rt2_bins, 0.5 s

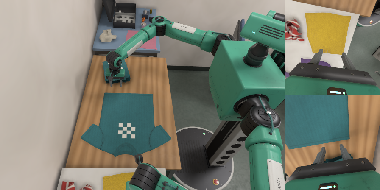R 682 -203 99, 0 0 -100, 100 0 0, 49. L 527 482 231, -1 0 -100, -100 1 1, 66. Base. Camera 565 645 999, -5 -65 -76, -100 1 5

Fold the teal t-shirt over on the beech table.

0 128 127 128 128 128 128 141 162 51 121 128 127 128 116 128 128 128
